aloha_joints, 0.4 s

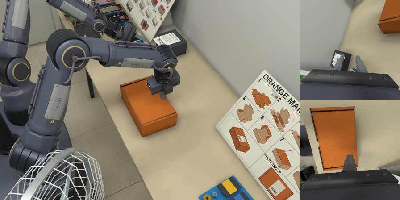R joints -44 46 -50 82 23 60 -94, 549 -99 134, 11 13 -99, 99 -3 11, 0. L joints 35 34 33 105 -37 -4 -74, 617 211 126, 77 -36 -53, -62 -22 -75, 36. Torso joints 450. Base. Camera 149 -734 977, 31 57 -76, 90 -44 3
[0.615, 0.595, 0.583, 1.837, -0.640, -0.070, -1.300, 0.33, -0.775, 0.809, -0.869, 1.430, 0.409, 1.052, -1.645, 0.00, 0.450, 0.000, 0.000, 0.000]

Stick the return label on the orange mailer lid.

[0.474, 0.690, 0.213, 1.871, -0.606, -0.644, -1.593, 0.33, -0.743, 0.821, -0.855, 1.387, 0.416, 1.085, -1.650, 0.00, 0.450, 0.000, 0.000, 0.000]
